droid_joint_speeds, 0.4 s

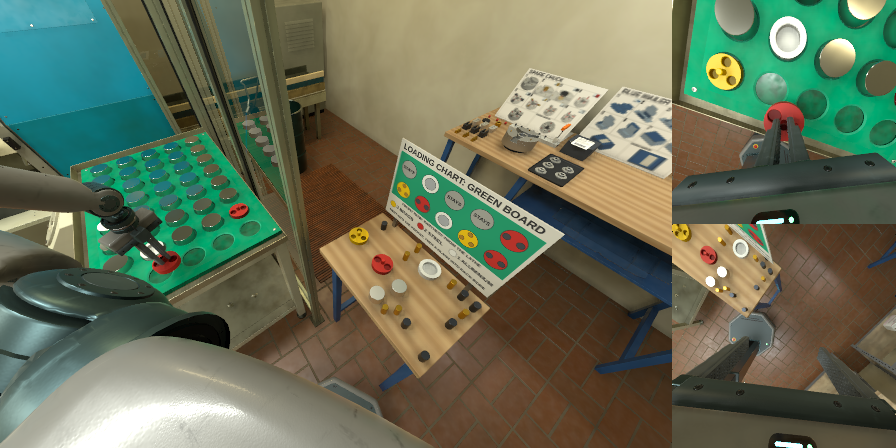R joints 130 75 -95 139 -58 104 -113, 333 -359 485, 0 0 -100, 0 -100 0, 128. L joints 27 107 -78 105 96 -38 89, 246 700 125, 0 -1 -100, 100 3 0, 13. Torso joints 942. Base. Head 25 50. Camera 123 34 763, 58 27 -77, 42 -91 0

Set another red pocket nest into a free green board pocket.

[0.00, 0.00, 0.00, 0.00, 0.00, 0.00, 0.00, 0.00, 0.03, -0.15, -0.22, -0.35, 0.26, 0.14, -0.27, 1.00, 0.000, 0.000, 0.000, 0.000, 0.00, 0.00]
